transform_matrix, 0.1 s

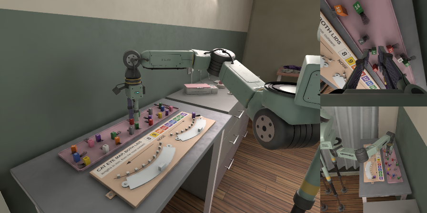R 749 29 60, 0 0 -100, 89 -45 0, 24. Base. Camera 243 509 391, 56 -74 -38, -79 -61 1
matrix: 0.449 0.893 -0.004 0.749 0.893 -0.449 0.001 0.029 0.000 -0.004 -1.000 0.060; gripper: 0.024
base: 0.000 0.000 0.000

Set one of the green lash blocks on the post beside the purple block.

matrix: 0.449 0.893 -0.001 0.750 0.893 -0.449 0.004 0.030 0.003 -0.002 -1.000 0.056
